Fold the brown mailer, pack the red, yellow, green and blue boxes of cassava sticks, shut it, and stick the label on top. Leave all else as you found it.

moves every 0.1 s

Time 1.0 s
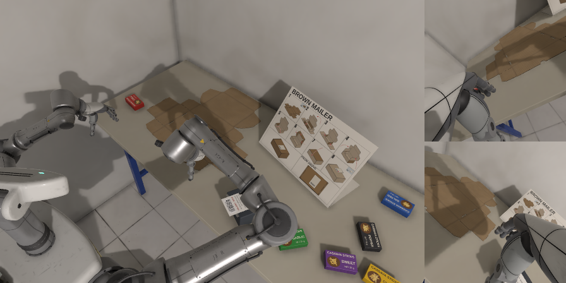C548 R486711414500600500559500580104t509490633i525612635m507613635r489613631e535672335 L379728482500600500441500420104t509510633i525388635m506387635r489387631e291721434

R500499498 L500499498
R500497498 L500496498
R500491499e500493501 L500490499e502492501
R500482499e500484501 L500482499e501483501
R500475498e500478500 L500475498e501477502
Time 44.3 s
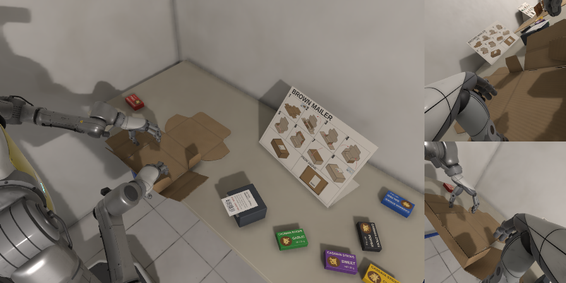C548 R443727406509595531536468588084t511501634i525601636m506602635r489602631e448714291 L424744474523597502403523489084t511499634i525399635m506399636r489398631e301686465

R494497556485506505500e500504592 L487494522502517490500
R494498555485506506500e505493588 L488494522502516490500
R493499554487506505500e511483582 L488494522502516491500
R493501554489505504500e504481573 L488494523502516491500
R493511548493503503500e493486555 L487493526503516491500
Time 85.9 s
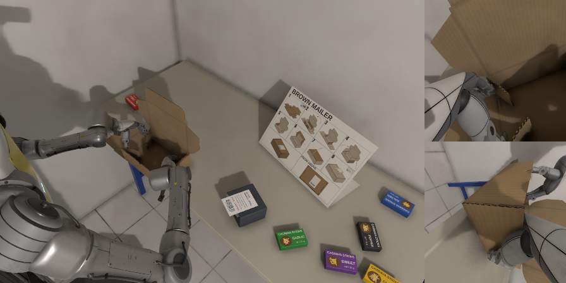C548 R466755443563564543436512576009t518548633i524574634m507572635r489571632e467704320 L411748477517598490448501415102t510505633i525387635m507387635r489387632e306712431

Rt500504499 L481500515t500502500i501500500
Rt500504499 L484500511501500501500t499504500i500501500
Rt500504499 L491499505
Rt500504498 L498499501
Rt500504498 Li500496499
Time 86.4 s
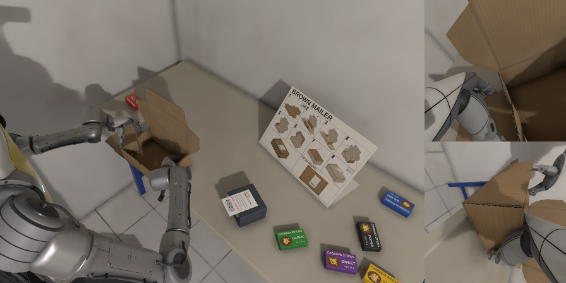C548 R466755443563564543436512576009t518548633i524574634m507572635r489571632e467704320 L404748482516598491448501415104t509510633i525392636m507387635r489387632e301709433

Rt500504499
Rt499503499
Rt499504499
Rt500504499 L500499498
Rt500504499
Rt500504499
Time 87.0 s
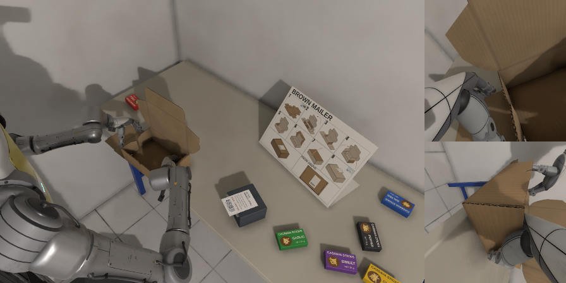C548 R466755443563564543436512576009t518548633i524574634m507572635r489571632e467704320 L404748482516598491448501415104t509510633i525388635m507387635r489387632e301709433

Rt500504498
Rt500504498
Rt500503499 L499499499t500497501i500501500m499501500r500501500
Rt500501500m500499500 L487493503t501494501i500504501m499505500r500504500
Rt500500501m500501500r500501500 L472486508501501499500i500507500m500508500r500507500e472485506
R499501498t500499500i500501500 L460488505506504497500t501496500i500507499m500510500r500510500
Ri500502500m500501500 L455496497511508494500t500497500m500505500r500504500
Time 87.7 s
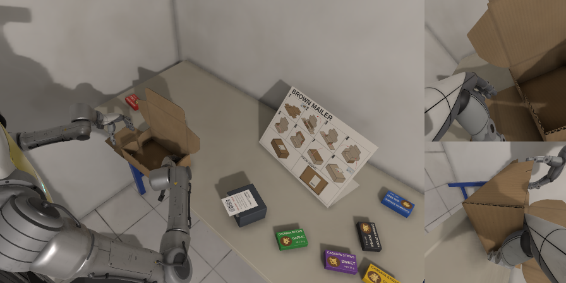C548 R466754443563564543436512576011t518546634i524574634m507573635r489572632e467704320 L395745484517598494446504416092t510504634i525397636m507395635r489394632e290704432

R499501498t500499499m500501500r500502500 L456507487513510492500t501497499i500500499m500504500r500504500
R500500498t500498500i500503500m500503500r500503500 L458516480514511491500t501497500i501500500
Rt499491500i500506500m500506500r500506500 L460522477515511491500t500499500i500502500m500501500
R500500498501500499500t497481500i500511501m500510500r500508500e501499500 L461524476515511491500t500491501i500507501m500504500
Rt495472499i501513501m500511500r500510500 L463527477514511491500t500499500i499500500m500501500
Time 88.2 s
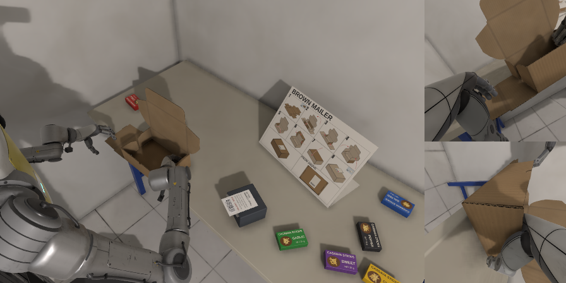C548 R466754443564563544436512576027t516537633i524582635m507579635r489578632e467704319 L374752477532594513434532433083t510499634i525401635m506399635r489398632e269697407

R500499498t495469499i501514501m500512501r500510500 L466531479514510491500i500498500
R498490496t497480499i501512500m500512500r500511500 L475538484514510491500
R495477493t499493500i500508500 L486545490514510491500m500499500
R493466491500500501500t500502501i500503500m499503500r500503500e506497493 L496550498512509492500
R492460490499501503500m499499500r500499500e509494495 L504550504509507494500
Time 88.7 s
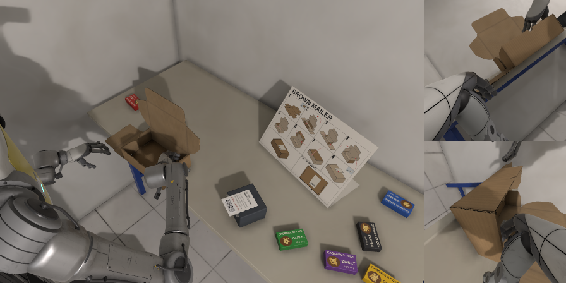C548 R463744440563564544436511576069t512511633i525598635m507594635r489592632e468704317 L364775472551581528431559458084t510499634i525399636m506399635r489398632e275702391

R489460494497502508500i500498500m500497500r500498500e509493504 L514538515505504497500
R486465500495504513500i500497500e506494514 L523523525
R481474510493505516500i500497500m500497500 L519510521
R477483519493505517500i500497500m500497500 L508502509
R475491524493505517500i500497500
